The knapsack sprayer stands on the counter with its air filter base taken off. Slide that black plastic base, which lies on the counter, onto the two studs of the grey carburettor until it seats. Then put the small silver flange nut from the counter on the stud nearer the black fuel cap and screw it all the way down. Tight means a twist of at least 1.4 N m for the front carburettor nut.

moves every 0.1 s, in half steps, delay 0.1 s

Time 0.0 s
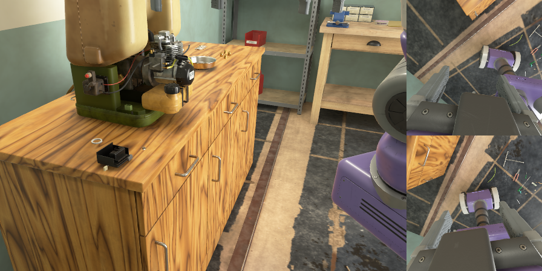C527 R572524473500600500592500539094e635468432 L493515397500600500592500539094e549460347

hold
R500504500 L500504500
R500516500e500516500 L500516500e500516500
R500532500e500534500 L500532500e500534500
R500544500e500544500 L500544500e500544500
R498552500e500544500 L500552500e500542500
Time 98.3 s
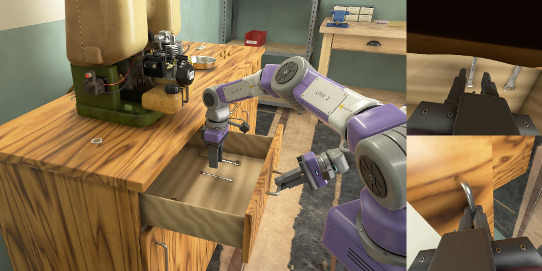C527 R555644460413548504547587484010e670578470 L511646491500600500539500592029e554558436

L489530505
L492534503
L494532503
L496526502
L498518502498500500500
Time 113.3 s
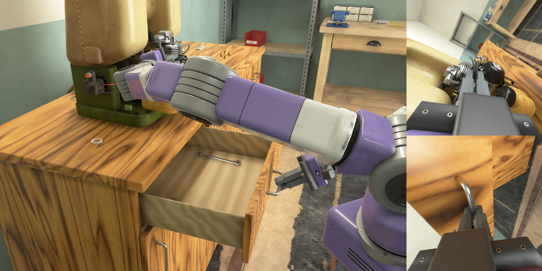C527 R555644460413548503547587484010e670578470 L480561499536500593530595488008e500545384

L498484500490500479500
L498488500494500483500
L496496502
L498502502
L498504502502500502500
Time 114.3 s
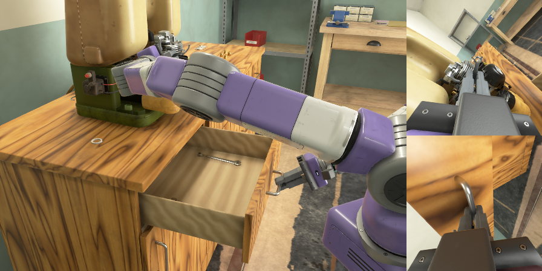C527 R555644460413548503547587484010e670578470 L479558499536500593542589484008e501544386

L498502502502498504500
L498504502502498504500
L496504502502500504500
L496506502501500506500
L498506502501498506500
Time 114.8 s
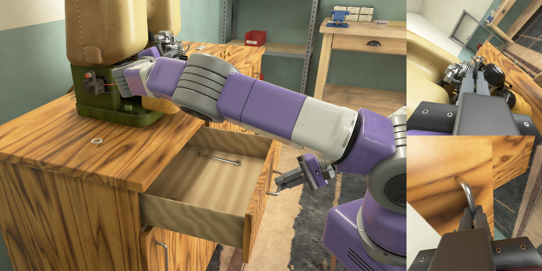C527 R555644460413548503547587484010e670578470 L479559499537499593539591485008e501545386

L498506502502498504500
L498504500
L496502500
L496502502498500496500
hold
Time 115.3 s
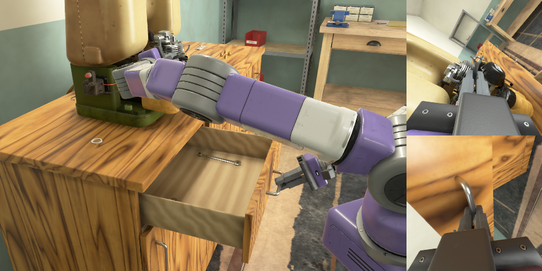C527 R555644460413548503547587484010e670578470 L479560499537500593537592486008e501545386

L496502502498498496500
hold
hold
L498502500498500500500
hold
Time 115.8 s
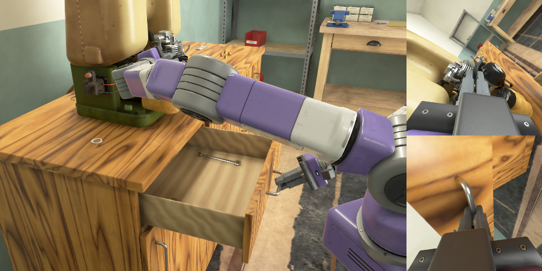C527 R555644460413548503547587484010e670578470 L478559499536499593539591486008e501545386

hold
hold
L498500502498500498500
L498500502498500496500
L498498502499500494500
L498498502
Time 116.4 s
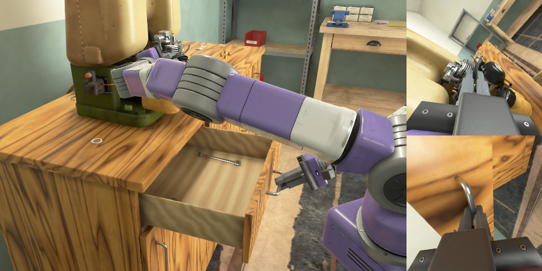C527 R555644460413548503547587484010e670578470 L478560500536500593540590485008e501545386

L500500502498500498500
hold
L500500500500500500500
L500502500502500502500
hold
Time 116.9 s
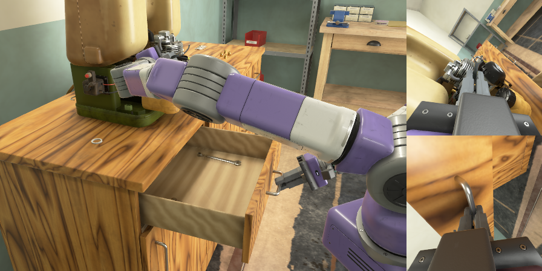C527 R555644460413548503547587484010e670578470 L477559500536500593542589484008e501545387

L502502500500500502500
hold
hold
L500500500
L500500500500500500500
L502504498502500504500
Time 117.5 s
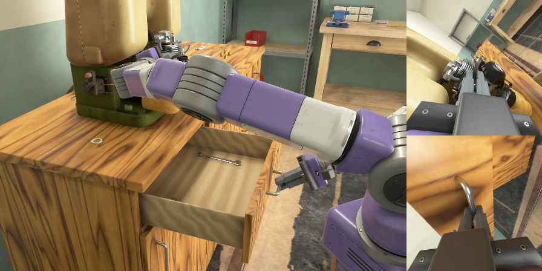C527 R555644460413548503547587484010e670578470 L478560500536500593540590484008e501545387

L502508498503500508500
L504510498503500510500e493510493
L504510498503500510500e493510493
L504512498503502508500
L504512498503502510500
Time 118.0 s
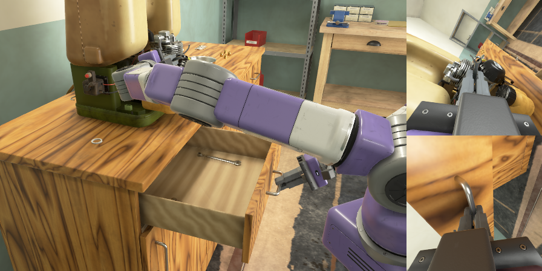C527 R555644460413548503547587484010e670578470 L478561499536499593532594488008e500547385

L504514498503500510500
L504516498503500510500
L504518498503502510500
L504520498501502512500
L504520498501502512500
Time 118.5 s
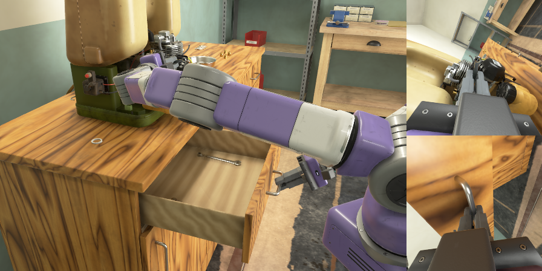C527 R555644460413548503547587484010e670578470 L479563499536498593525597492008e500548384

L504522498501502512500
L504524498501500512500
L502524498501500512500
L502526498500502514500
L502528498500502514500
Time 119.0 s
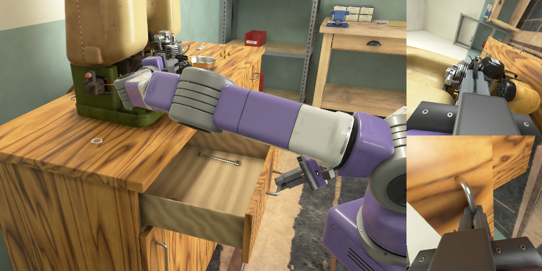C527 R555644460413548503547587484010e670578470 L479564499536498593516599496008e499549384

L502530500500502514500
L502530500500500514500
L500528500
L500526500495502507500
hold
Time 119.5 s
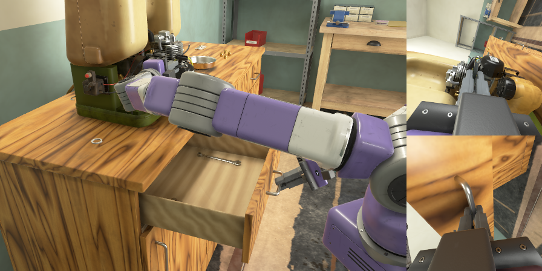C527 R555644460413548503547587484010e670578470 L479565499536497593509600500008e499551384

hold
hold
L500518500494500503500
L500512500492500499500
L500506500492502497500
L500500500495502495500
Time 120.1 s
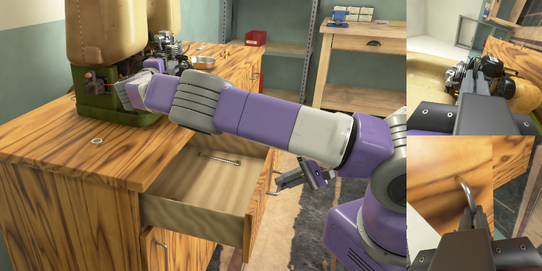C527 R555644460413548503547587484010e670578470 L479565499536498593510599498008e499550384

L500496500495500493500
L500496500495500493500
L502496500497500494500
L504496498498500496500
L506496497498500496500
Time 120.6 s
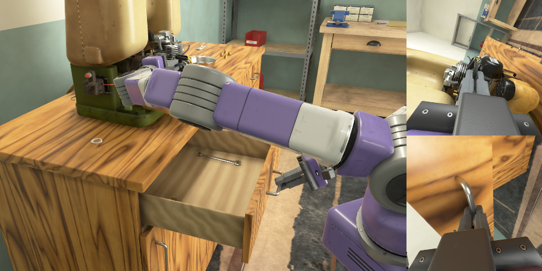C527 R555644460413548503547587484010e670578470 L479564499536500593515599494008e500548384

L506494497
L508494499498500498500
L508494499
L508494497
L506496497
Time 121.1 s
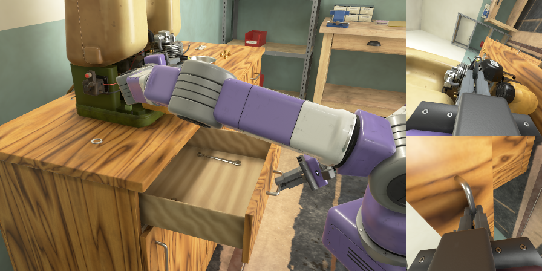C527 R555644460413548503547587484010e670578470 L481563498536500593517598493008e500545382

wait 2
L500500500
hold
L498500498
L496500483
L492500467500500498500
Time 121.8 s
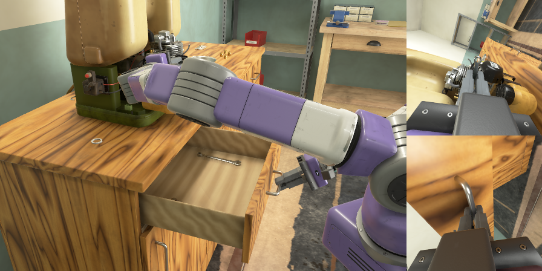C527 R555644460413548503547587484010e670578470 L482562497536500593517598493008e499545381

L491502455499496494500
L492506451495492489500e491486442
L492510453490484481500
L493516457487476472500
L496520463482468464500
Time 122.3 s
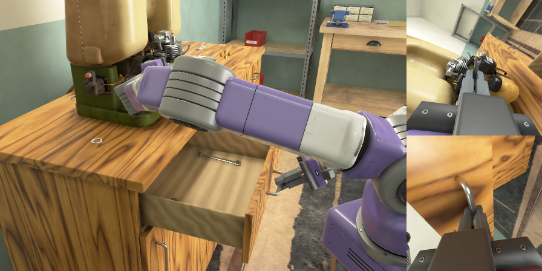C527 R555644460413548503547587484010e670578470 L479564485527501596529595491008e498541368

L498526469479462457500
L497530471477460455500
L503534474477462457500e490548432
L509530479480472465500e478620435
L500520480485478474500e484632452
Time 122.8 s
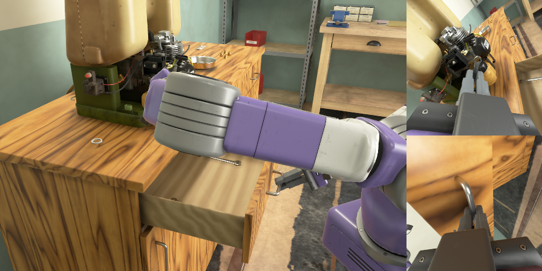C527 R555644460413548503547587484010e670578470 L480572477496517599566574490008e497541350

L494512483490478479500e495590477
L498512486490478479500e497558490
L498516482485474472500
L499528474480466461500
L505534474479460455500
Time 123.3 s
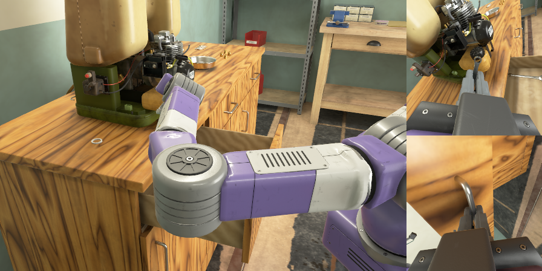C527 R555644460413548503547587484010e670578470 L479576472480532593584554499008e495564343

L512538483477458455500
L520542498475456457500
L527546511473456458500
L534552522471454460500
L539554531470454462500e503486611
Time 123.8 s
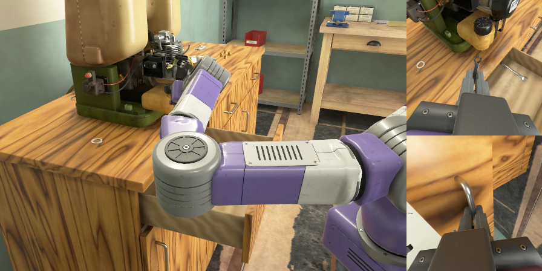C527 R555644460413548503547587484010e670578470 L484588470466562571594520528008e494565353

L542554537470454462500e512496618
L544554538471454460500e522500619
L546554536472454462500e530500616
L548552536472454462500e539508609
L548550538472454462500
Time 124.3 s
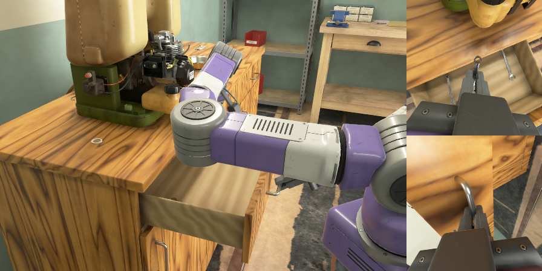C527 R555644460413548503547587484010e670578470 L496603480470589535577501564008e498564384

L550548538472456462500
L546552534474458465500
L541558531478462469500
L529566526483472476500
L518574518488480484500e547536544
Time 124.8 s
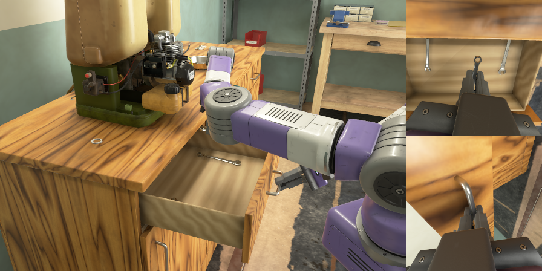C527 R555644460413548503547587484010e670578470 L509617489494600504546499589008e514567411

L507584511495488491500
L499590506
L494590503
L494588503500500500500
L494578503
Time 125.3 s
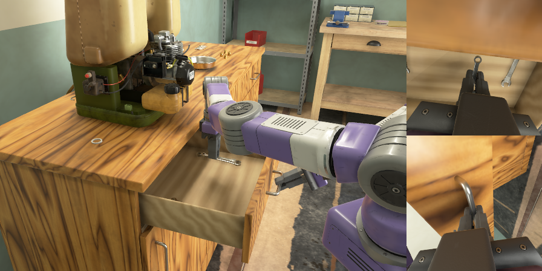C527 R555644460413548503547587484010e670578470 L509641492500600500540500592008e522577418

L496566503
L498550502
L498534500
L498522500
L500514502
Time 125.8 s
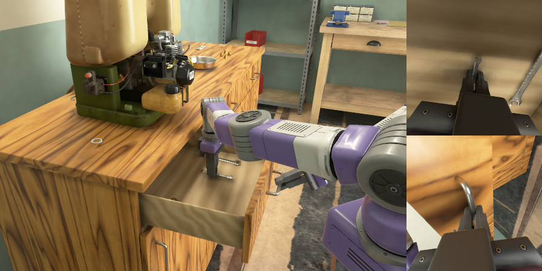C527 R555644460413548503547587484010e670578470 L508655492500600500540500592008e528583421

hold
L502502500
L500502498
hold
L500502498498498500516
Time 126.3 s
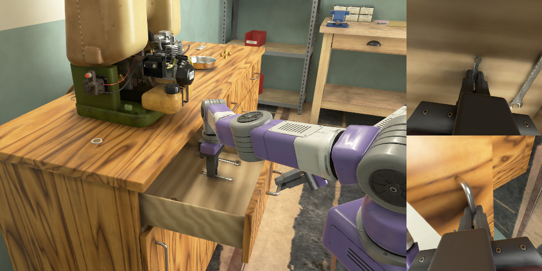C527 R555644460413548503547587484010e670578470 L509656492500600500540500592008e529584421

hold
hold
hold
hold
hold
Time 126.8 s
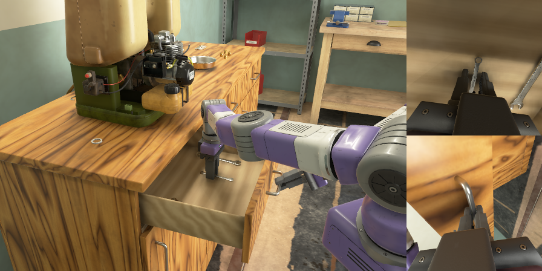C527 R555644460413548503547587484010e670578470 L509657492500600499539501592024e529584422

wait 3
L500490500
L500474500e487494490
L500452500e479486487
L502436500e477478487
L502420500e476468485
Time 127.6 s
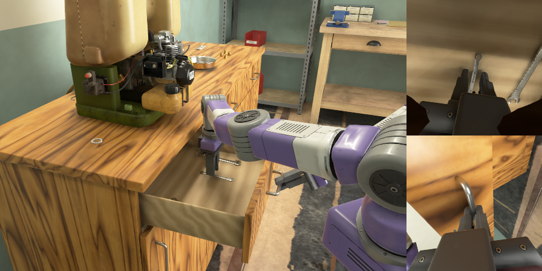C527 R555644460413548503547587484010e670578470 L509651492500600499539501592024e527582420

L504408498e477460489
L506398497e481456492
L509394495500500498540
L509394489500500498540
L508396481500500500540
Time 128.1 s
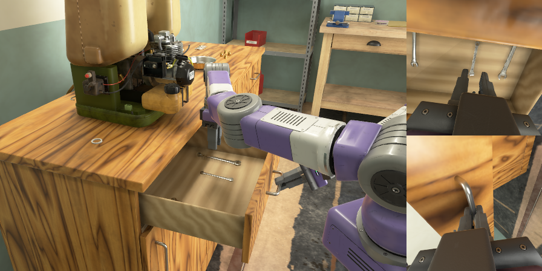C527 R555644460413548503547587484010e670578470 L510625491500600500539500592024e520571417

L510400471500500500540
L511402459498500500540e470436464
L510406449498500500536e467418454
L511408443e471410444
L511414443e479410443
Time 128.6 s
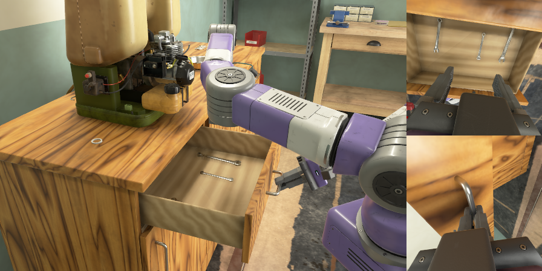C527 R555644460412548503547587484010e670578470 L513598482499600500539500592085e512554409

L510422447e488420446
L509434455e497430455
L508448465e500450466
L505468478
L501488492
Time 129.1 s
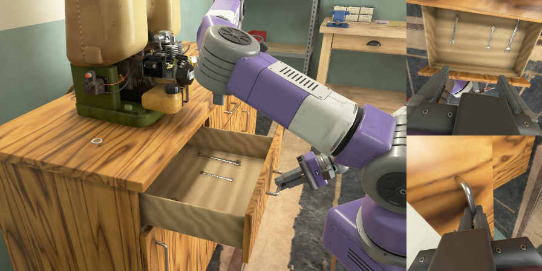C527 R555644460412548503547587484010e670578470 L515578469499600500539500592094e509534396

hold
hold
R481500508
R458500517
R432500526
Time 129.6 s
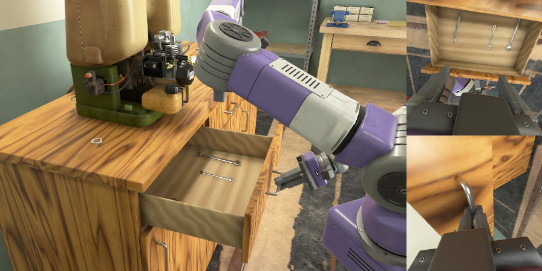C527 R554644461413548503547587484010e669578471 L516576468500600500539501592094e509533395

R420500531
R411500534
R407500535
R405500535
R405500535
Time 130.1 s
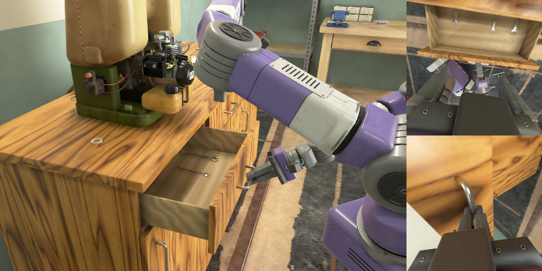C527 R532644468413548502548586483010e648577472 L516577468500600500539501592094e509533395

R405500535
R405500535
R407500535
R414500532
R424500529
